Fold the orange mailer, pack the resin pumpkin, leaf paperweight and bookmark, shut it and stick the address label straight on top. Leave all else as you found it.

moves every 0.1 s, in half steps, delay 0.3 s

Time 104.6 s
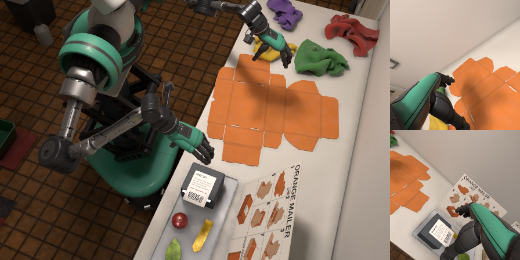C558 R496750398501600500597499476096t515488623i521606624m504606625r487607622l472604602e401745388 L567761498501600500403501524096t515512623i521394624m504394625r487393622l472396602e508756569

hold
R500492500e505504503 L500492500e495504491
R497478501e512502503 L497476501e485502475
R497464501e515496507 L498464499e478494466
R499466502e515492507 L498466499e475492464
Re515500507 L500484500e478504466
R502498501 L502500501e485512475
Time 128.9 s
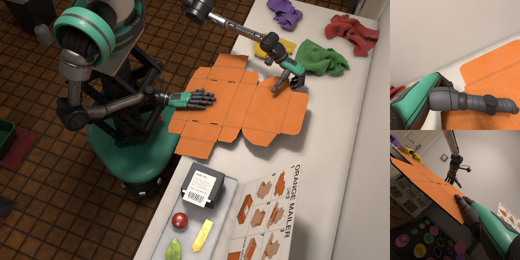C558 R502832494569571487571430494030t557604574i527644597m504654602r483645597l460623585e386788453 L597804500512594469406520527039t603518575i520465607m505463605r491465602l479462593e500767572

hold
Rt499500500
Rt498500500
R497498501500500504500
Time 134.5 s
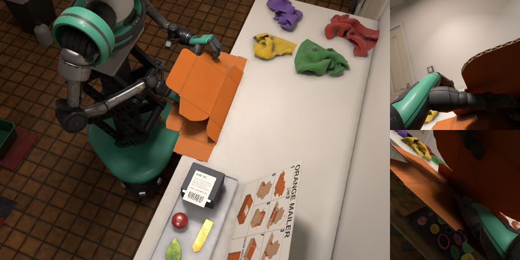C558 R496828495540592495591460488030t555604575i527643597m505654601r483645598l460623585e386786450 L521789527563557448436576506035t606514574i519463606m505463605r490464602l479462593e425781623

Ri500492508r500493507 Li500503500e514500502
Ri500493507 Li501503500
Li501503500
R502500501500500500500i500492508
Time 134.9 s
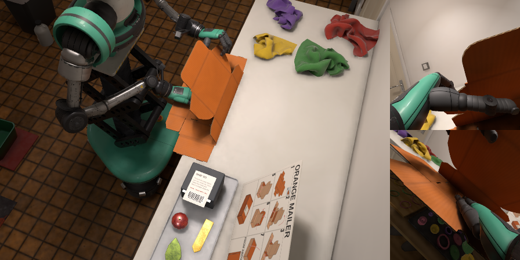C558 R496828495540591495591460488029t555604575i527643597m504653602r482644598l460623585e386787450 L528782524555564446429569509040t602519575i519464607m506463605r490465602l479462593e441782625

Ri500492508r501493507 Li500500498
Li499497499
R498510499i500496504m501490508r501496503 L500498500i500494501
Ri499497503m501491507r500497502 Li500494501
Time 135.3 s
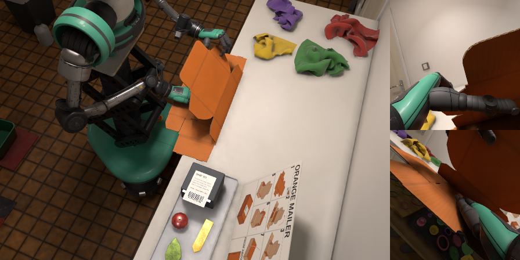C558 R497827495543590494590457489025t555604575i527639601m505649607r482641602l460623585e386786450 L528782524556564446429569508038t602519575i520467608m506463605r490465602l479462593e441782625

Rm501492507r500498502 Li500497500
Ri499498502m500494506r500499500 L503500499i500502500r500500499
R496520500502500510500i499499501m500495505r500501500 L515492496504502506500i500504500r500499499
R493528501504500515500i499500500m500495505r500501499 L531482490507504514500
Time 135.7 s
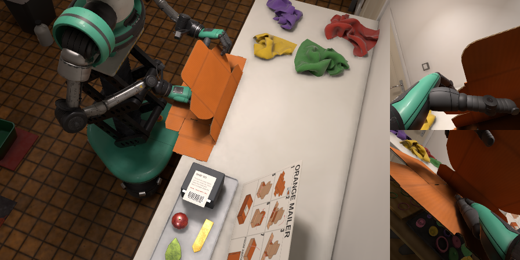C558 R497826495542590494590457489024t555604575i527638603m505647608r483639603l460623585e386786450 L528782524556563446429570508041t602519575i520461608m506463605r490464602l479462593e441782625

R493536501504500520500i499500500m500496504r500501499 L543476487509506519500
R494540499503500521500i500500499m501496505r500501499 L546476486510508522500i500502499
R495540497i500499501m501494507 L558478485512510526500r500501500
R496536498502502519500r501498503l500501499 L573482485516510532500i500501499
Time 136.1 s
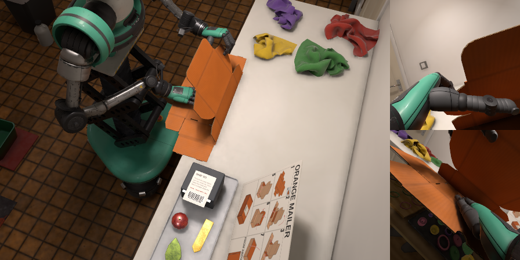C558 R496828496540591495591459488028t555604575i526642598m505652603r482643599l460623585e386786450 L532779523551568447425565511040t602519575i520464608m506463605r490464601l479462593e449782626

Ri501496504m501489511 L589486489517510534500
R499530497t501499501i501495506m501489512r501495506l499499500 L596490494517512534500
Rm501488513l499498501 L594494517514510526500
Ri501493509r501494507l500498502 L583498545511506518500
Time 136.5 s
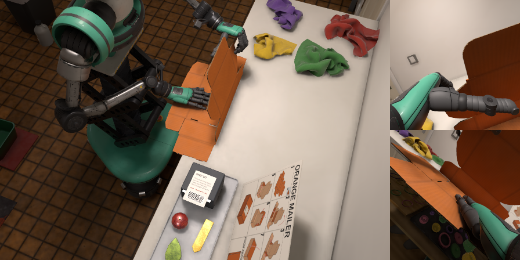C558 R495829496539592495591461488032t555605573i526647592m504658597r482648593l460625583e386787450 L543775520533581451415548522039t602519575i520465607m506463605r490464601l479462593e471776625

Rt501499502m501488513r501494508l500498502 L538496562509502509500
R499528497m500487514r501493508l499499501 L486486564508500502500e483456560
R503502495i501492509m500487514r501493508l499498501 L437478555511500496500
R508466488503500521500t502498501m500486514r501492508l499498501 L417472545513502495500
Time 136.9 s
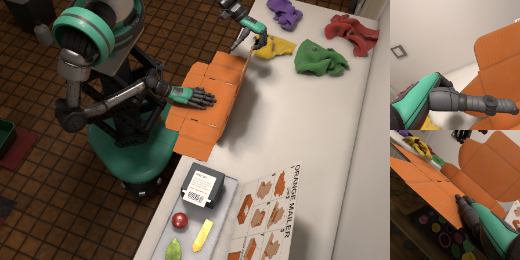C558 R495829496539592495591461488032t555604574i527646593m505657598r482648594l460624584e386787450 L560774526516589458410531531039t602519575i520465607m506463605r490464601l479462593e487767622

R513436477504500524500t500499500i500493507m500487513l499500499e542496471 L435480525
R514418469503500526500t499501499i500497503r499498502l500503496e551494466 L470492508504502500500
R513410468504500524500i499504496m499503497r499504496l500503497e554494470 L494500499
R510408469505500522500i500505495m499508492r499505495e555496477
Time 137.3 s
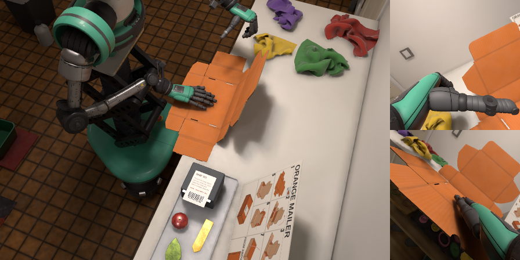C558 R496824495534594496593466488025t556603575i528639601m506647608r483641602l460620589e387786449 L547769537519592465411531533039t602519575i520465607m506463605r490464601l479462593e481758635

R508410468503500521500i500504495m500509491l500502497e559496483
R509412471504500520500i500502498m500507494l500502497e562498489
R507438479502500514500
hold
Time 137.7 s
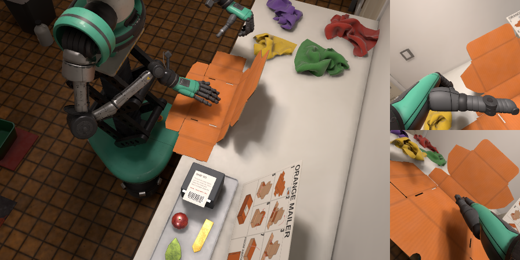C558 R498806488519598498597481487026t555604574i527642598m504648607r482644598l460622586e397785443 L545769537518592466411530534039t602519575i520465607m506463605r490464601l479462593e480756638

R499496497m500500499
Rm500499500
hold
B496497501
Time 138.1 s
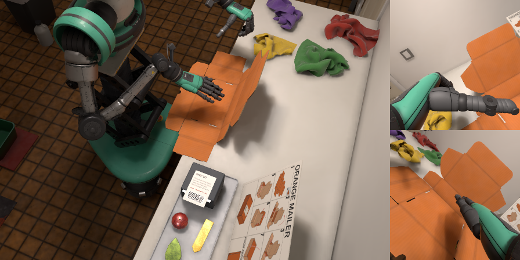C558 R499796484511599499598489487029t555604574i527644597m504654602r482645598l461622587e406785441 L545769537518592466411530534039t602519575i520465607m506463605r490464601l479462593e480756638

Rm500501500 B487491502
B476483503
B467477503
B461472504
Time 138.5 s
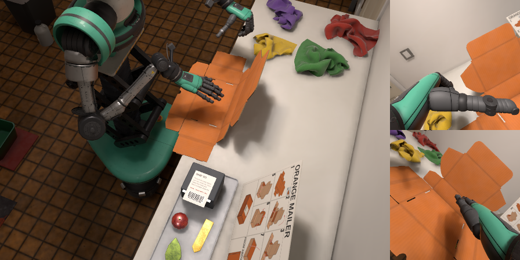C558 R498796484511599499599489487029t555604574i527644597m504653602r482645598l461622587e405785441 L545770537518592466411530534039t602519575i520465607m506463605r490464601l479462593e479756638

B458470505
B457469506
B460472505
B466476504
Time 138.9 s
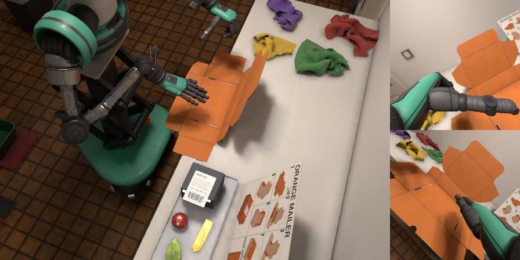C558 R481796481511599499599489488029t555604574i527644597m504654602r482645598l461622587e392785437 L527769534519592466411530533039t602519575i520465607m506463605r490464601l479462593e464756634

B474482503
B484489502
hold
hold
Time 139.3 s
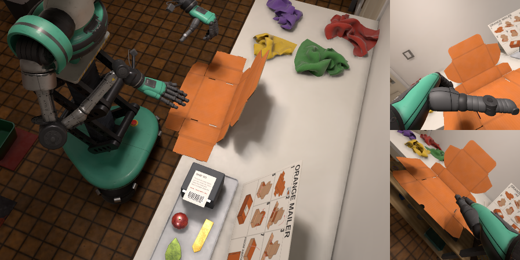C558 R463795477512599499599488489029t555604574i527644597m504654602r482645598l461622587e374785432 L509769531519592466410531532039t602519575i520465607m506463605r490464601l479462593e444756630

hold
hold
hold
hold
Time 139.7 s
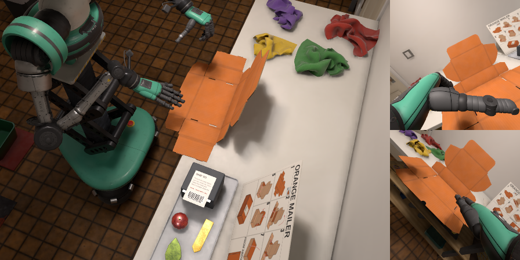C558 R461796476511599499599489489029t555604574i527644597m504654602r482645598l461622587e370785430 L507769530519592466410530532039t602519575i520465607m506463605r490464601l479462593e438756629

R502500501 Ll502499501
hold
hold
hold
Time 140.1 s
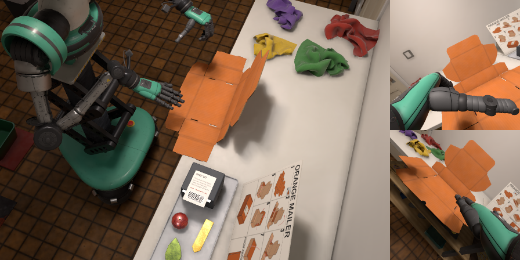C558 R461796476512599499599488489029t555604574i527644597m504654602r482645598l461622587e370785430 L506769530519592466410530532039t602519575i520465607m506463605r490464601l479462593e438756629

hold
R500510500e496518514 L500510500e498522495
R500528500e491544529 L500530500e496550489
R500546500501500503500e489566537 L501546498e498574486
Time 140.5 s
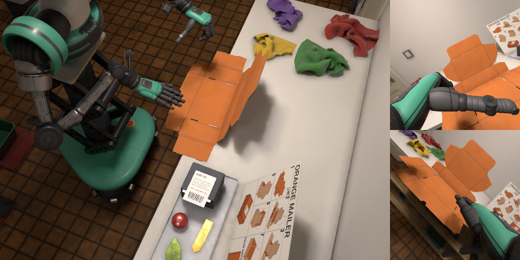C558 R461796476511599499599489489029t555604574i527644597m504654602r482645598l461622587e370785431 L507769530519592466410530532039t602519575i520465607m506463605r490464601l480463593e439756629

R500546500e491570538 L503546499e500578485
R500538500e494564537 L501536498e500572485
R500520500499500497500e493548534 L498520499e498556486
R500504500e494524526 L497504501e497532488
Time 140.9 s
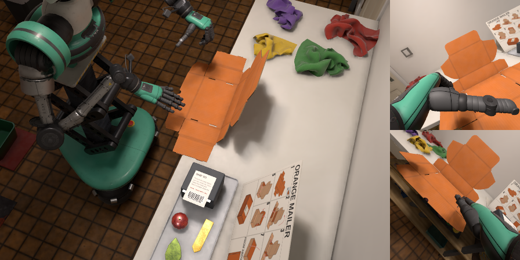C558 R461803476510599500599490490029t555604574i527644597m504654602r482645598l461622587e368792435 L507776530519592466410530532039t602519575i520465607m506463605r490464601l480463593e438764627

Re496506514 Le496512494
hold
hold
L500500500
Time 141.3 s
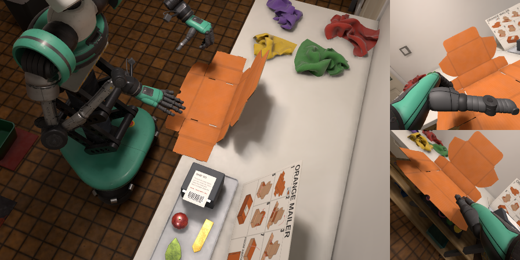C558 R462806476511599499599489490029t555604574i527644597m504654602r482645598l461622587e367803442 L507779530519592466410530532039t602519575i520465607m506463605r490464601l480463593e438776624

Rt503498501i500499501m500501498l500501498
Rt518483510i498491509m500498502r500499502
Rt522455528i496479519m500484513r502490509l501499501
Rt503427543i495470522m500470519r503478517l505494507
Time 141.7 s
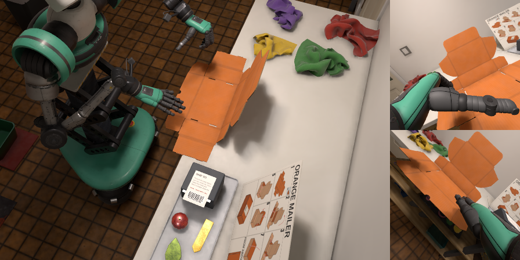C558 R461806476511599499599489490029t555604574i527644597m504654602r482645598l461622587e367802442 L507780530519592466410530532039t602519575i520465607m506463605r490464601l480463593e437776624

Rt461412541i496472518m500460517r504476517l508489510
Rt441426522r503476513l509488510
Rm500484502r502483507
Rt477480497r501489504l503494504
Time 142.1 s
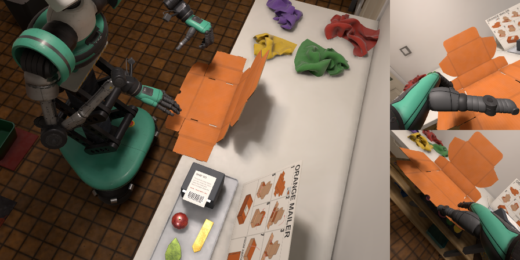C558 R461806476511599499599489490060t573548610i522618618m504629620r485629611l464617593e367802442 L507779530519592466410530532039t602519575i520465607m506463605r490464601l480463593e437776624

Rt491493498
Rl501499501 Lt478498526i501462518m498468518r497467518l493474517
Lt447493544i501443519m498446520r497446521l493447515
Lt423492541i500449514m499448514r498446516l496443506
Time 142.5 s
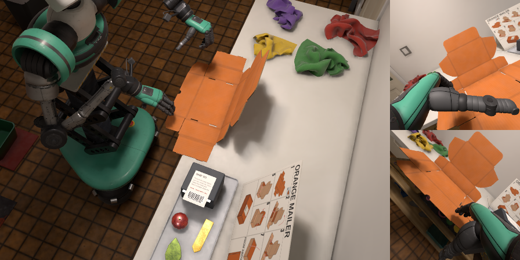C558 R461806476511599499599489490096t518489624i521605625m505606625r487608621l471605602e367802442 L507779530519592466410530532039t602519575i520465607m506463605r490464601l480463593e437776624

Lt441494522i500466501m500466504r500466504l501460493
Lt469498505i500484498m500483500r501483499l502485495
Li500490498m500488500r500488498l501493497
Lt493500500i500494498r500491499l501496498
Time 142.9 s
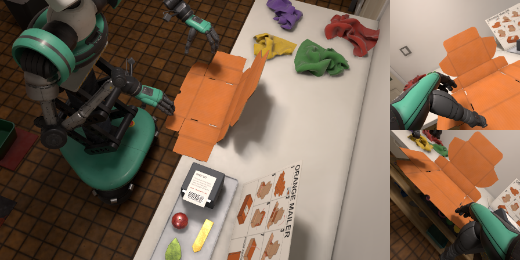C558 R461806476511599499599489490096t515488623i521605625m505606625r487607622l472605602e367802442 L507780530519592466410530532089t538513621i521409627m504410625r487410623l471409608e437776624

Lt495500500
Lt496500500
hold
hold
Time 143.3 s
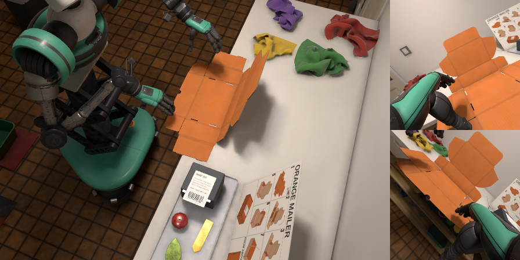C558 R461806476511599499599489490096t515488623i521605625m505606625r487607622l472605602e367802442 L507779530519592466410530532096t518513623i521395624m504394625r487393622l472397603e437776624

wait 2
R524500500499486502500t500505501i500494501m499493500r500494500l500496502 L495516496498502486500
R552500502498472504500t500510501i500488501m499488500r500489500l500492504 L491530491496502471500
R566500500498464504500t500512501m500487500r500488500l500492504 L492532489493504464500
R568500501499464502500t500512500i500494498m500489500r500489500 L496522489493504464500
R565500502499464502500t500505500i500500499m500494500r500495500l501494503 L496516489493502464500
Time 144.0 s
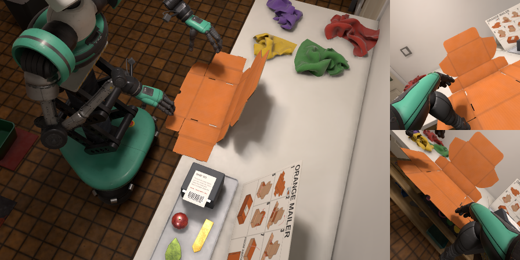C558 R463806476511599499599489493096t515489623i521603625m504604625r487605622l472603603e368802442 L507780530522591466411533532096t516513623i521394624m504394625r487393622l472396602e436776624

R565500502499464502500t500504500i500496500m500497500r500495500l501494502 L491514487493500464500
R566500500498464504500t500506500m500498500 L482518483493500464500
R568500501498464504500t500502500i500498500m500499500r500498500 L470524479495500464500
R567500503499464502500t500504500i500498500m500498500 L452534475495500464500
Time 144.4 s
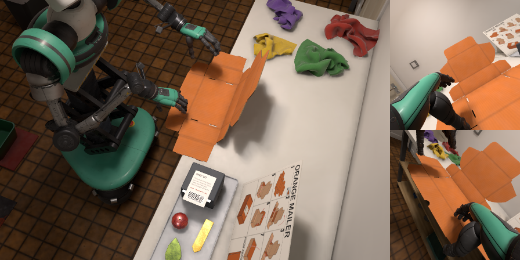C558 R476807477508600500598492518072t515503624i521592625m504590625r487591622l472595607e382800439 L506785528543581461424556532096t516513623i521394624m504394625r487393622l472396602e423783624

R565500502499464502500t500498500i500499500m500500501l500498501 L435540470493500464500
R564500501501464503500 L420548467493498468500
R564500501501464503500t500498500m500501500l500499501 L418552468495498473500
R564502501499464502500l500502500 L441568475498500481500
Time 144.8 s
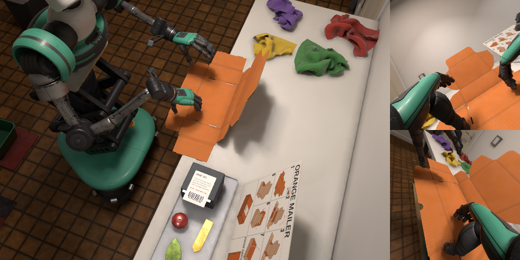C558 R490807477505600500591495542066t515507624i521589625m504588625r487589622l473590608e396796437 L501789524562566458440575529096t515513623i521394624m504394625r487393622l472396602e402793615

R565502502499464502500 L470582484498500490500
R566502504499464502500 L492564494e475494444
R564502505498466504500e570440511 L498528499e497500488
R543514502497478501500e545456503
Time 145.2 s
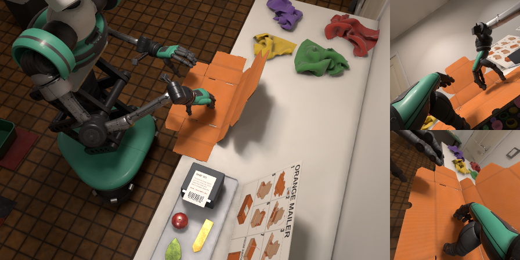C558 R503807477502600501577498564067t515506624i521588626m504588625r487589622l473589609e410789438 L486800518574551457456586526096t515513623i521394624m504394625r488393622l472396602e368794588

R519530498
R501534498
R498526499500500500500
R496532498i500501500
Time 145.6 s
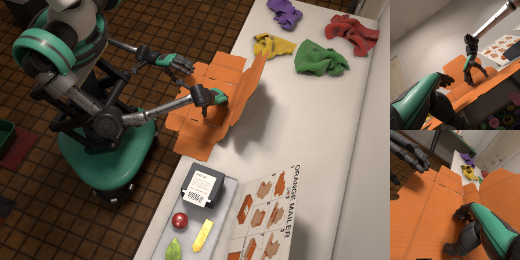C558 R515808478500600500561500579067t515506624i521588626m504588625r487589622l473591609e423778440 L485808517575550456457587525096t515513623i521394624m504394625r488393622l472396602e365793580

R496538498496500503500
R496540498
hold
Ri500502500
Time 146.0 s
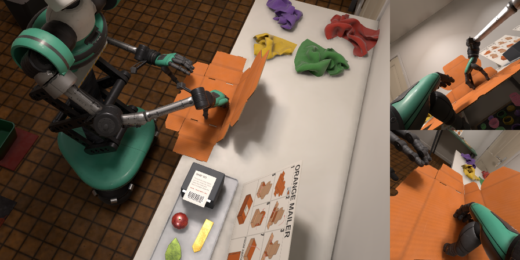C558 R515811478501600500560499580067t515505624i521587625m504588625r487589622l473591609e423778441 L485808517575550456457587525096t515513623i521394624m504394625r488393622l472396602e365793581

Ri501503500m500502501
hold
Rt501502500m501502501
Ri501504501 L507502499
Rt500502501m500503502 L510502498
Ri500505501
Rt500502501i500505500m500503501 L507502499
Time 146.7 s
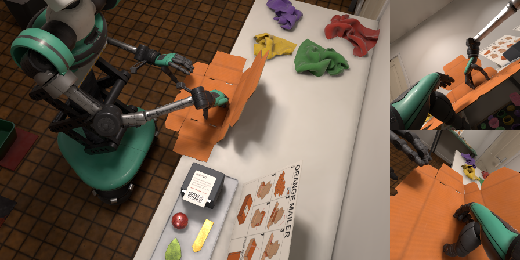C558 R516811478502600500560499580067t515504624i521586625m504587625r487589622l473591609e423779441 L485808517575550456457587525096t515513623i521394624m504394625r488393622l472396602e365793581

hold
Rt500502500
Ri500506500
Rt500502500m500503501
hold
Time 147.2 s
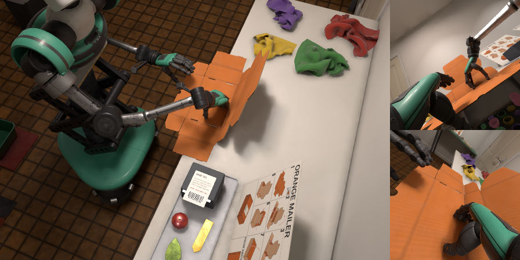C558 R515811478502600500560499580067t515505624i521587626m504588625r487589622l473591609e423779441 L485808517575550456457587525096t515513623i521394624m504394625r488393622l472396602e365794581

Ri501506499m500503501
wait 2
Rm500504501
R495540496t500504501i500501500
Ri499500500
Ri499499500m501505502
